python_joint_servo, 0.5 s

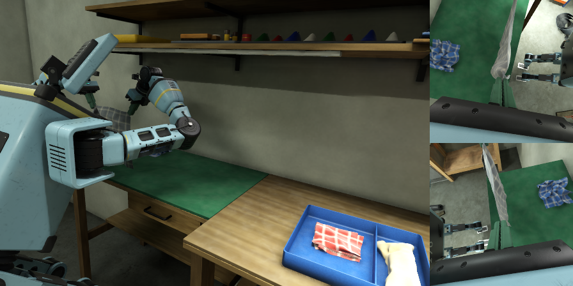R joints 122 25 -50 102 105 -93 -8, 462 -25 299, 1 59 -81, 100 -1 0, 2. L joints 135 55 -65 102 123 -99 -32, 460 227 299, -1 -47 -88, -100 1 0, 2. Torso joints 323. Base. Camera -425 -947 513, 85 46 -27, 49 -87 5
right.servo_j([2.130, 0.445, -0.875, 1.779, 1.829, -1.628, -0.137])
right.gripper.move(0.002)
left.servo_j([2.354, 0.965, -1.139, 1.772, 2.148, -1.729, -0.554])
left.gripper.move(0.002)
torso.move(0.323)
base.move(0.000, 0.000, 0.000)

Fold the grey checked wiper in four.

right.servo_j([2.177, 0.414, -0.913, 1.760, 1.824, -1.690, -0.116])
left.servo_j([2.421, 0.881, -1.185, 1.775, 2.069, -1.854, -0.489])
left.gripper.move(0.003)
